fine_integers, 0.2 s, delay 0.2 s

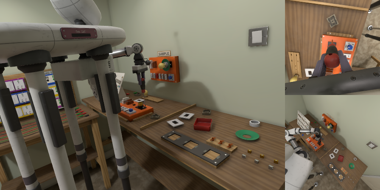R 561 -27 239, 0 0 -100, -100 5 0, 31. Base. Camera -395 -673 465, 80 54 -26, 53 -84 -13
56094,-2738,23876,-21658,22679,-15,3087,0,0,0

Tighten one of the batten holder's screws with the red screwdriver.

56278,-2321,23618,-23662,20548,5,2122,-5,7,-2
